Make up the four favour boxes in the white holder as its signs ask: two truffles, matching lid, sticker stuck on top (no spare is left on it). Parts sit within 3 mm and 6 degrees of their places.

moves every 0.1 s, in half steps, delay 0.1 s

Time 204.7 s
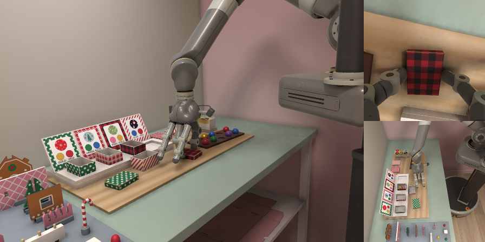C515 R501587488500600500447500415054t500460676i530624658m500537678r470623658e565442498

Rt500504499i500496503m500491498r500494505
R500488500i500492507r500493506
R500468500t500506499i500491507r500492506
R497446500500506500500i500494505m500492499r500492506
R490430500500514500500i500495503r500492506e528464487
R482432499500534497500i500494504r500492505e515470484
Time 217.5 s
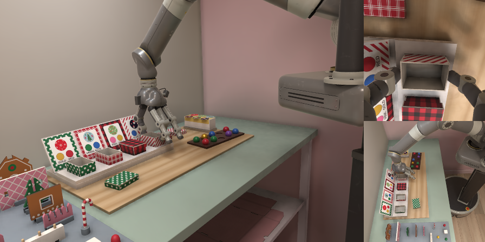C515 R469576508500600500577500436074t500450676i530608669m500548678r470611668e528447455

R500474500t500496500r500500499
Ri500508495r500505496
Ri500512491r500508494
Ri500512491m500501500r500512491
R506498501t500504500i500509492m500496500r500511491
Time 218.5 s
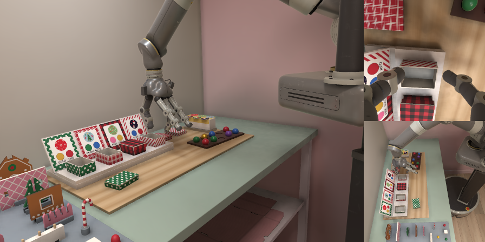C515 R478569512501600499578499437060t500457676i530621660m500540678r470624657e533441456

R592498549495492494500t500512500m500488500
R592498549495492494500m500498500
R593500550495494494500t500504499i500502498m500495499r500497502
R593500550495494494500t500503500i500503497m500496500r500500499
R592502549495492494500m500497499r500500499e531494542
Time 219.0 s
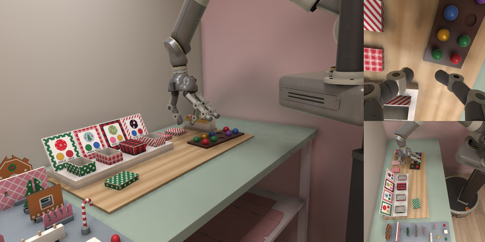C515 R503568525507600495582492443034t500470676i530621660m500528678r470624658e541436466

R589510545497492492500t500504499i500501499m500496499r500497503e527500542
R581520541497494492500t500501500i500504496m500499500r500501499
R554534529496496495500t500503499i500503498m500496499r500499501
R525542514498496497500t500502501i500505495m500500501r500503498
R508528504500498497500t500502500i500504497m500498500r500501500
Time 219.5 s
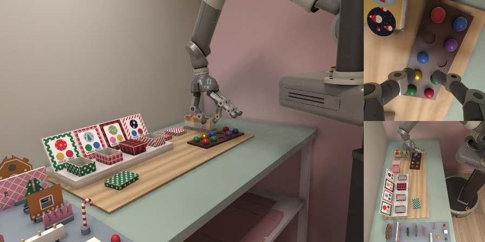C515 R525573537512599492585485449027t500473675i530620661m500523677r470623658e547437477

Ri500503497m500501501r500501499
hold
R500500500
R500504500r500505496
R500516500r500505496
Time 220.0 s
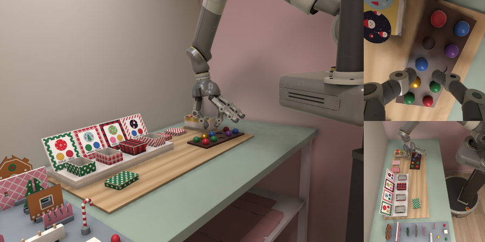C515 R526577537513599492585484450025t500475675i530624657m500523678r470620661e546439478

R500530500
R501534502
R500526500
R500514500
R500504500
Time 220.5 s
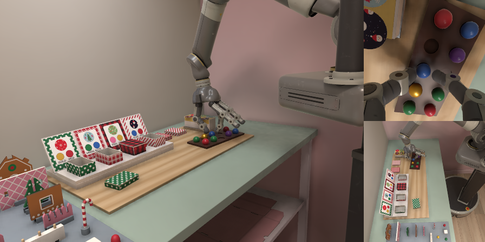C515 R526583537514599492585484450025t500475675i530625657m500523678r470625657e544443481

hold
hold
Rt500503500m500496500
Rt500504500m500495500
hold
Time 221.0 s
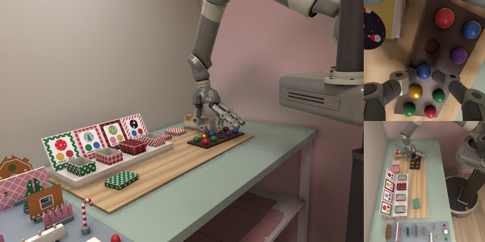C515 R526584537514599492585484450022t500476675i530625657m500521678r470625657e544443481

Rt500504500m500495500
Rt500501500m500498499
Rt500502499i500496504m500495498r500497503
Ri500493506r500494505
Rt500504499i500493506m500494498r500493506
Ri500494505m500495499r500494505
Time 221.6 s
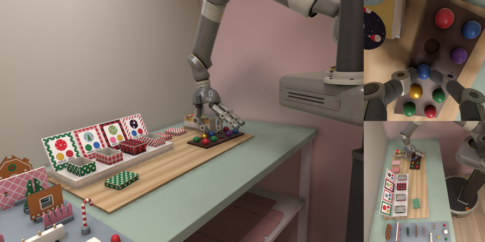C515 R526584537514599492585484450017t500478676i530622659m500518678r470623659e544443481

Ri500493505r500493505
hold
R500496500r500495503
R496480498i500496503r500495503
R491460494
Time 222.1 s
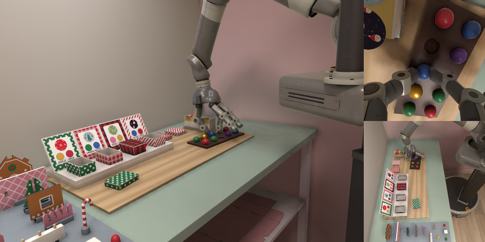C515 R526584537514599492585484450016t500478676i530612667m500518678r470613666e544443481

R472444483i500496502r500496502
R451440472499500498500i500499501
R431452462498500497500
R422468456i500499500
R417482453498500497500i500501499
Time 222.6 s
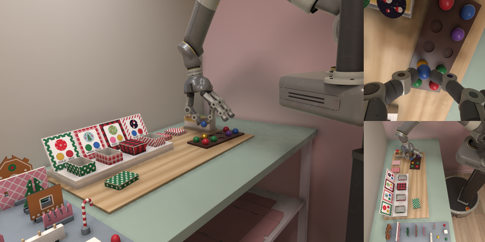C515 R516570532514599492585484450016t500478676i530610669m500518678r470607669e543437472

R417490453
R414498452499500498500i500499500
R414500452
R416500451499500498500
R417500453
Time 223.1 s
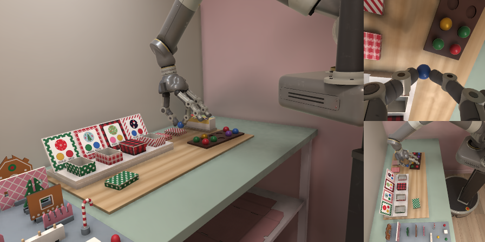C515 R492567518516598491585481450016t500478676i530608669m500518678r470607669e534443464

R417502453499500498500
R422506456
R447520470
R474532485
R492524496498498501500
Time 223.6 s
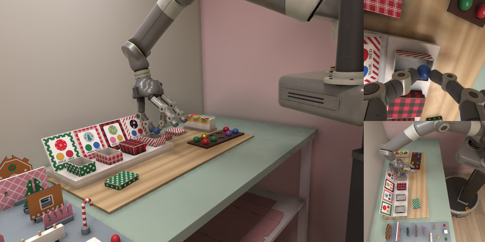C515 R472569506518598490584479450016t500478676i530607670m500518678r470607669e526453459

R497506500
Re503498508
hold
hold
R503506500500502500500
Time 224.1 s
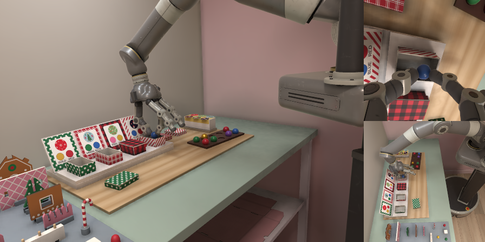C515 R470572506518598490585479451016t500478676i530607670m500518678r470607669e525456460

R503510500499502498500
R502510503
R501508502
hold
hold
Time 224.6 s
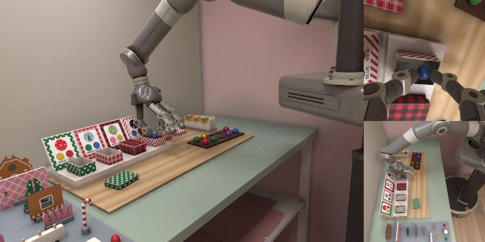C515 R471575506519598489584478451016t500478676i530607670m500518678r470607669e525457461

hold
Rt500503499m500497499
Rt500501500m500499500
Rt500499500m500501500
Rt500498500m500502500
hold
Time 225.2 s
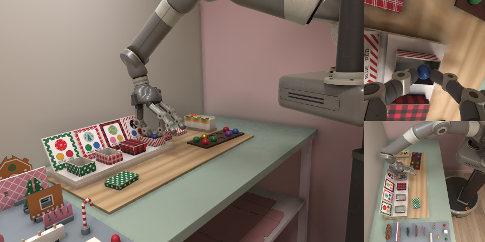C515 R471575506519598489584478451018t500478676i530607670m500519678r470607669e525457461

hold
R500498500i500508495m500501500r500508495
R500486500i500511492r500512492
R499472498i500512492r500513491
R497460492i500510493r500509493
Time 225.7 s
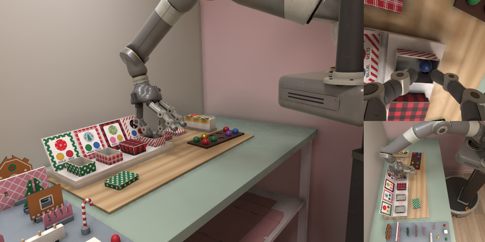C515 R471573506519598489584478451021t500476676i530615664m500520678r470616664e525457460

R493458488i500507495r500506495
R494472489i500504497r500504497
Ri500502498
Rr500501499
R501500502
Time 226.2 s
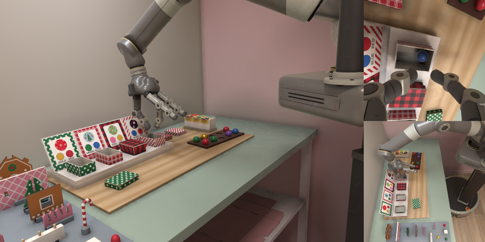C515 R470566504519598489584478451021t500476676i530623659m500521678r470625657e526452458

Ri500503497
hold
R504500499499494496500
R513500500498482491500
R517500502499474488500
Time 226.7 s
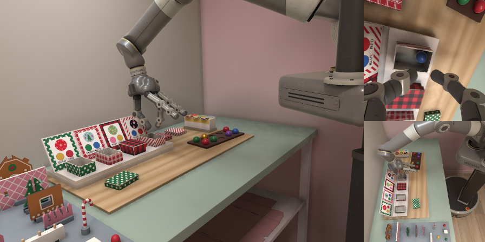C515 R471566504521597489585476454021t500476676i530622659m500521678r470624657e526453458

R520500503499472486500
R520500503499472486500
R517502502496472485500
R518504501495470484500
R518508504495472484500
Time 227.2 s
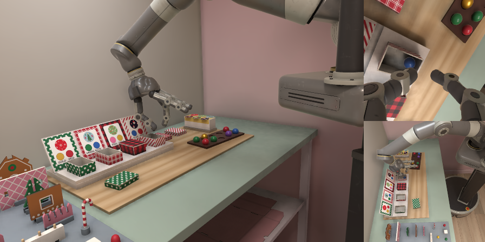C515 R476566505536593495591464479021t500476676i530622659m500521678r470625657e524457458

R514512502495474486500
R510520500495478486500
R506516501497484490500
hold
R500500500
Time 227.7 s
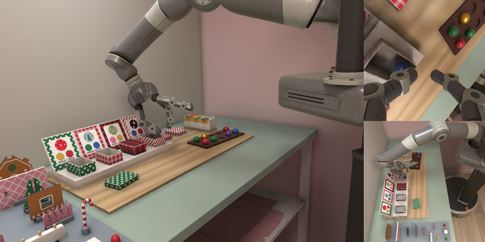C515 R479569506547588500588453499021t500476676i530622659m500521678r470625657e521464457

R502500499
hold
R500500500
R501502502
R501508502
R502510499
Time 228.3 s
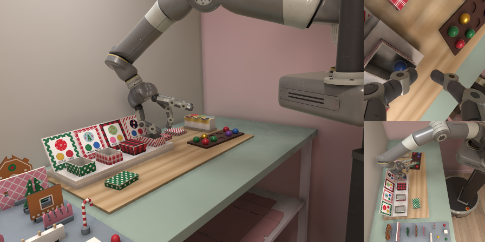C515 R479569505547588500588453499021t500476676i530622659m500521678r470625657e521464457

R502510499
R500510500
R501512502
R500510500
R500510500
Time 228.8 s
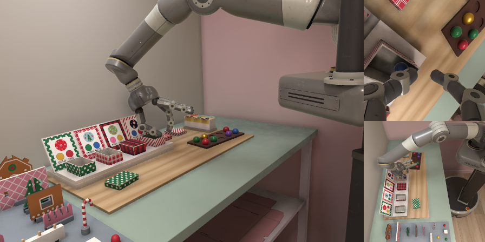C515 R479573505547588500588453499021t500476676i530622659m500521678r470625657e520466458

R500508500
R500506500
R498502501
R497500502
R497498502
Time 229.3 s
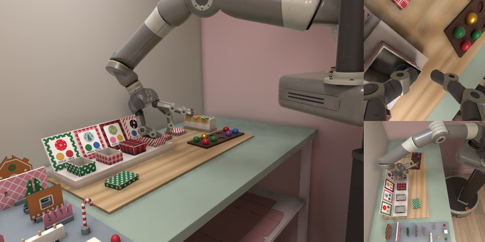C515 R479575506547588500588453499021t500477676i530622659m500521678r470625657e520468458

R496498501
hold
R498500501
hold
hold
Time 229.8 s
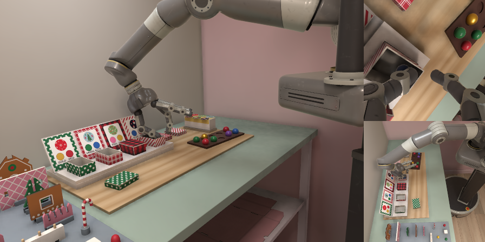C515 R478574506547588500588453499021t500477676i530622659m500521678r470625657e520469458

hold
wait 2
R500494500
R500484500497500500500
R500464493
R500452487500500500500
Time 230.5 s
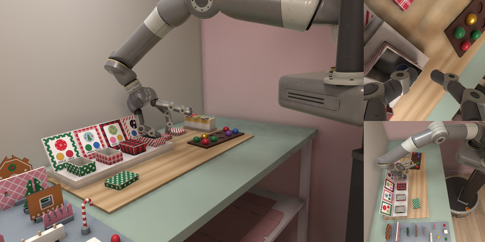C515 R478573506547588499588453500021t500477676i530622659m500521678r470625657e520468459

R502466489
R502488496
hold
hold
R524500505497504510500t500498500m500502500
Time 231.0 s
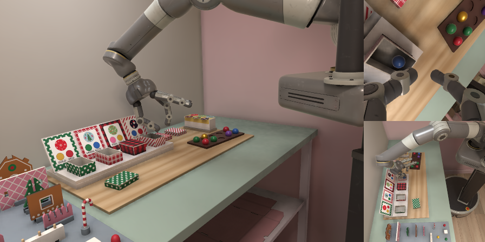C515 R478566504547588499588453500021t500477676i530622659m500521678r470625657e521463457

R547504512494506519500
R568504517492508526500m500502500
R575506516492510529500
R579506518491512532500e573414537
R580506520488512531500e578424547
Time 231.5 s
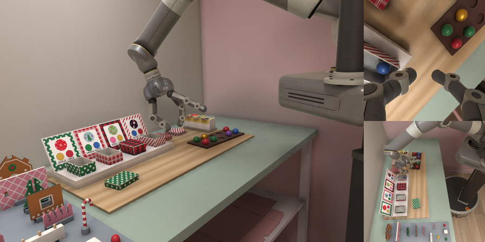C515 R491568507530595492595469496024t500475676i530622659m500522678r470625657e531445460

R580506520488512531500e579438548
R579508518488512531500
R579514518487510530500
R574518519487510530500
R552530513490510523500
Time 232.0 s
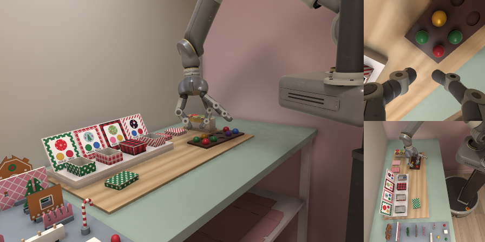C515 R512571512500598480599498487025t500475676i530622659m500523678r470625657e553429474

R528538507492506516500
R508528501496502508500
hold
hold
R501516502500500500500
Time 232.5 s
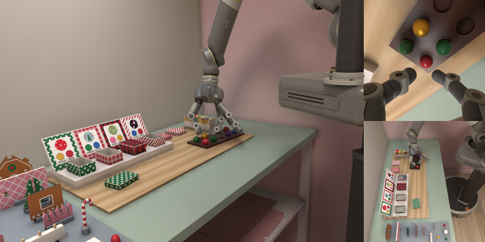C515 R519577514486596475598510482025t500475676i530622659m500523678r470625657e562430484

R501534502
R501536502
R500526500
R502514499
hold
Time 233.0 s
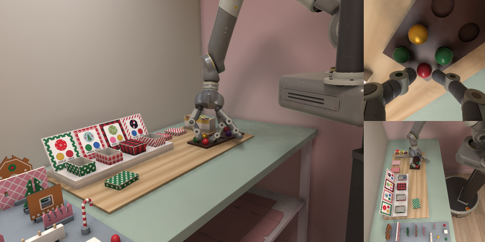C515 R519584514486596475598510482025t500475676i530622659m500523678r470625657e560434488

hold
Rm500501500
Rt500504500i500502498m500496500
Rt500505500m500495500
Rt500505500m500495500
Rt500501500m500498500
R500500500498500501500t500503499i500501499m500494498r500496503
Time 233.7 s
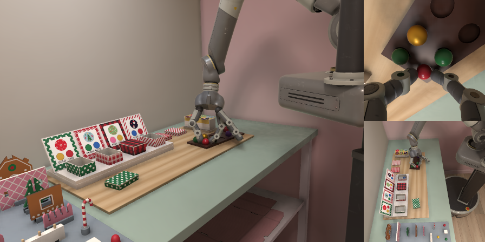C515 R519584514486596475598510482019t500477676i530621660m500520679r470625657e560435488

Ri500498501r500494505
Rt500504498i500497503m500493497r500493506
Ri500497502r500494505
Rt500504499m500494498r500493505
Ri500499501r500492505
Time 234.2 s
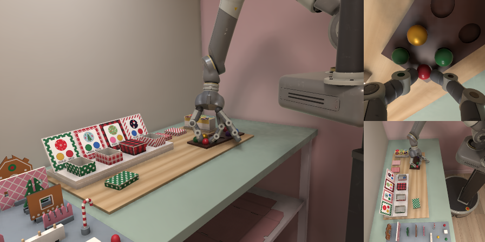C515 R519584514485595474598510482018t500478676i530616664m500519678r470618663e560435488

Ri500495503r500493505
R497496500
R490484500501502502500i500498502r500497502
R477468500501504502500i500496502
R455458496500504503500
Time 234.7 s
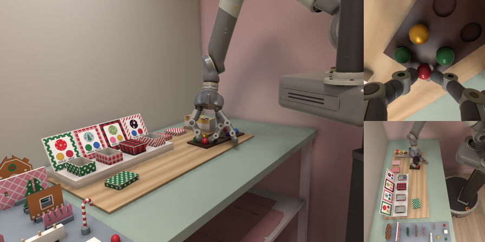C515 R518583514484595475598511481018t500478676i530612667m500519678r470609669e560434487

R432456493501506504500i500498501
R418460494502508506500i500499501
R414464492502508506500
R412468493502508506500
R411472495502508506500
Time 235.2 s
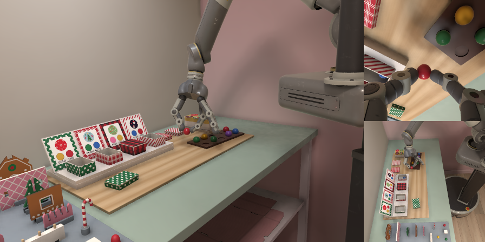C515 R500572512479595477596515475018t500478676i530609669m500519678r470608669e556431480

R411472495502508506500
R412476493502508506500
R417496493502508506500
R427520493502506506500
R455536496502504506500e481530514
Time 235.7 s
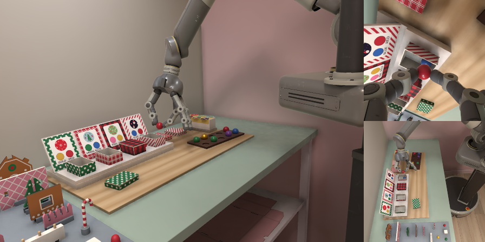C515 R475566511473594480593520468018t500478676i530608670m500519678r470608669e548435475

R483540500501504504500
R500526503
hold
hold
hold
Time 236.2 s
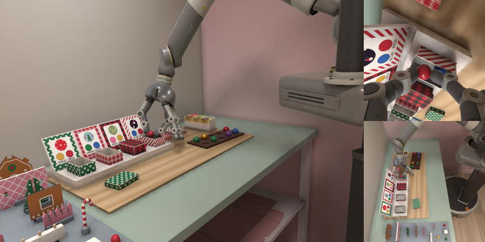C515 R469573511470594481591522466018t500478676i530608670m500519678r470608669e544440477

hold
hold
R503502500
R506504501
R504506502
hold
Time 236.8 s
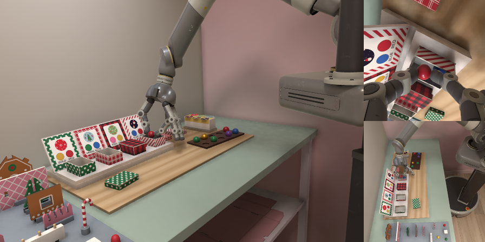C515 R469574510470594482591522466018t500478676i530608670m500519678r470608669e545440478

R501502502
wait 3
Rt500502499m500497499
Rt500499500m500499500
Rt500498500m500502500
hold
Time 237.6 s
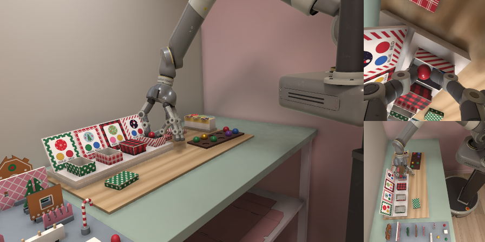C515 R470574511470594482591522466019t500477676i530608670m500519678r470608669e544440478

hold
hold
R500492500
R500480500
R498466494i500507495r500507496
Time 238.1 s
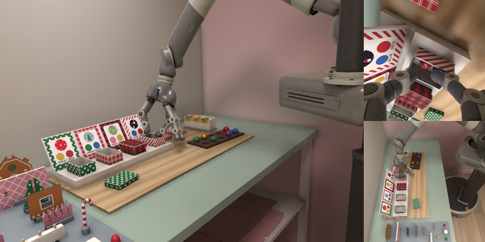C515 R470574511470594482591522466021t500476676i530608670m500521678r470608669e545440478

R496456485i500512492r500511493
R495462486i500513490r500512491
R498482494i500510492r500509493
Ri500506495r500506494
Ri500504497r500504496
